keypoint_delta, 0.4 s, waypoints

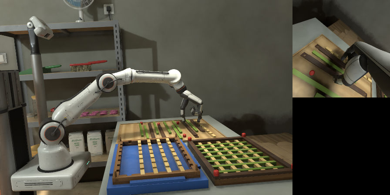R 264 357 1425, -9 100 -1, 99 9 13, 47, tips 21 19 177, 21 114 178, 9 62 105, -14 57 94, -30 55 85. Base. Camera 1171, -1 14 99, 100 6 0

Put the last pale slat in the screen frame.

R495512499495500499504501500t500500500i500500500m500500500r500500500l500500500 B500500500
